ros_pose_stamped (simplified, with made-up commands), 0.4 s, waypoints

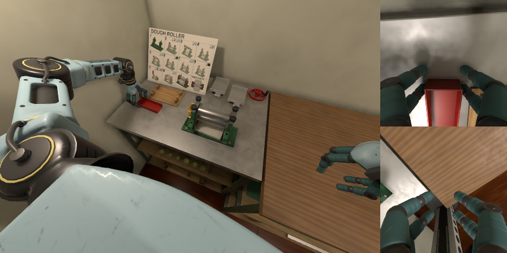R 371 -264 215, 0 0 -100, -51 -86 0, 32, tips 19 -24 131, 19 24 131, -19 24 131, -19 -25 131. L 454 566 15, 0 0 -100, 100 5 0, 52, tips 18 34 131, 19 -34 131, -19 -36 131, -19 36 131. Base. Head 29 56. Camera 115 35 561, 49 27 -83, 48 -88 0
right_pose: {position: {x: 0.3705, y: -0.2643, z: 0.2147}, orientation: {x: 0.965, y: -0.263, z: 0.002, w: 0.001}}
right_gripper: {position: 0.0324}
right_thumb: {thumb_x: 0.0186, thumb_y: -0.0243, thumb_z: 0.1307}
right_index: {index_x: 0.0186, index_y: 0.0243, index_z: 0.1309}
right_middle: {middle_x: -0.0186, middle_y: 0.0241, middle_z: 0.1310}
right_ring: {ring_x: -0.0186, ring_y: -0.0247, ring_z: 0.1314}
left_pose: {position: {x: 0.4539, y: 0.5661, z: 0.0148}, orientation: {x: 0.688, y: 0.725, z: 0.001, w: 0.001}}
left_gripper: {position: 0.0518}
left_thumb: {thumb_x: 0.0185, thumb_y: 0.0340, thumb_z: 0.1308}
left_index: {index_x: 0.0186, index_y: -0.0340, index_z: 0.1311}
left_middle: {middle_x: -0.0186, middle_y: -0.0357, middle_z: 0.1313}
left_ring: {ring_x: -0.0186, ring_y: 0.0357, ring_z: 0.1312}
base: {forward: 0.0000, left: 0.0000, turn_left: 0.000}
head: {pan: 0.498, tilt: 0.979}

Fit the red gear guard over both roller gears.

right_pose: {position: {x: 0.3705, y: -0.2646, z: 0.2146}, orientation: {x: 0.965, y: -0.262, z: 0.000, w: 0.006}}
right_gripper: {position: 0.0320}
right_thumb: {thumb_x: 0.0186, thumb_y: -0.0249, thumb_z: 0.1306}
right_index: {index_x: 0.0186, index_y: 0.0232, index_z: 0.1309}
right_middle: {middle_x: -0.0186, middle_y: 0.0247, middle_z: 0.1305}
right_ring: {ring_x: -0.0186, ring_y: -0.0253, ring_z: 0.1306}
left_pose: {position: {x: 0.4587, y: 0.5573, z: 0.0648}, orientation: {x: 0.692, y: 0.722, z: -0.001, w: -0.004}}
left_gripper: {position: 0.0522}
left_thumb: {thumb_x: 0.0185, thumb_y: 0.0349, thumb_z: 0.1310}
left_index: {index_x: 0.0186, index_y: -0.0346, index_z: 0.1313}
left_middle: {middle_x: -0.0186, middle_y: -0.0324, middle_z: 0.1312}
left_ring: {ring_x: -0.0186, ring_y: 0.0328, ring_z: 0.1312}
base: {forward: 0.0000, left: 0.0000, turn_left: -0.001}
head: {pan: 0.497, tilt: 0.979}
